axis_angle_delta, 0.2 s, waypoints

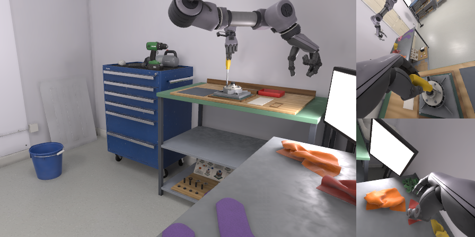R 380 -400 1120, 0 0 -100, 98 -18 0, 41, tips 15 19 124, 23 75 126, 5 75 125, -11 40 66, -27 38 59. L 395 452 1105, 7 -1 -100, 29 96 1, 19, tips 15 -28 124, 22 -64 125, 5 -62 125, -12 -43 56, -28 -40 50. Base. Camera -206 -1330 1243, 15 95 -29, 99 -15 1

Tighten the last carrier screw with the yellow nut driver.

right position: 0.0 0.0 0.0; rotation: 0.78 0.11 -0.62 0.2; gripper: 4.2; thumb: 0.0 0.0 0.0; index: 0.0 0.0 0.0; middle: 0.0 0.1 0.0; ring: 0.0 0.0 0.0; little: 0.0 0.0 0.0
left position: -0.1 0.0 0.0; rotation: -0.01 0.00 1.00 27.3; gripper: 0.5; thumb: 0.6 -3.6 -1.6; index: -0.2 2.5 -1.1; middle: 0.0 1.2 -0.6; ring: 0.0 0.0 0.0; little: 0.0 0.0 0.0
base: 0.0 0.0 0.0
